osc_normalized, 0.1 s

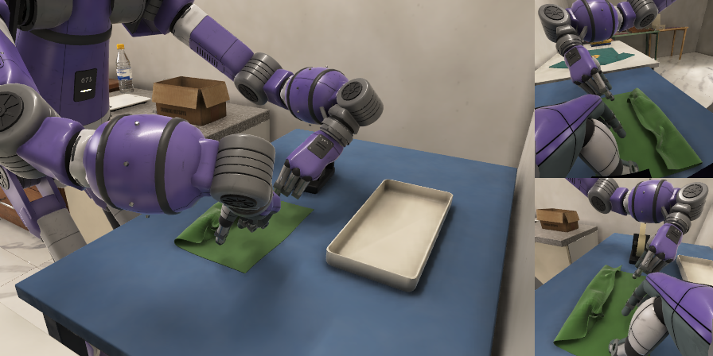R 492 -79 45, -47 0 -88, 1 100 0, 24, tips 15 19 124, 15 74 125, 6 43 74, -10 40 66. L 488 86 45, -47 -3 -88, -5 100 0, 24, tips 14 -20 124, 15 -74 126, 7 -44 73, -10 -40 66. Base. Camera 848 -525 396, -50 76 -42, 84 54 0

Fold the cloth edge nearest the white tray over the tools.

[0.073, -0.002, -0.010, 0.002, -0.105, 0.001, 0.49, 0.000, 0.000, 0.000, 0.000, 0.000, 0.000, 0.000, 0.000, 0.000, 0.000, 0.000, 0.000, 0.078, 0.015, -0.008, 0.005, -0.118, -0.001, 0.48, 0.000, 0.000, 0.000, 0.000, 0.000, 0.000, 0.000, 0.000, 0.000, 0.000, 0.000, 0.000, 0.000, 0.000, 0.000]
